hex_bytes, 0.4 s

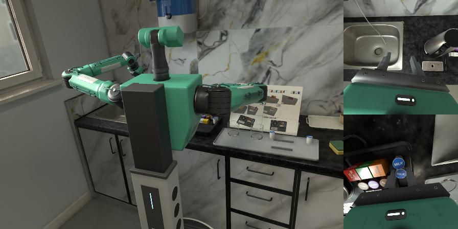R 229 757 1644, 0 100 0, 87 0 -49, 29. L -258 459 1777, 24 81 53, 79 15 -59, 56. Base. Camera 804, -4 39 92, 99 10 0

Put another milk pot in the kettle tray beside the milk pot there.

7FC7F88018008008009938008008008008008007CB800800800
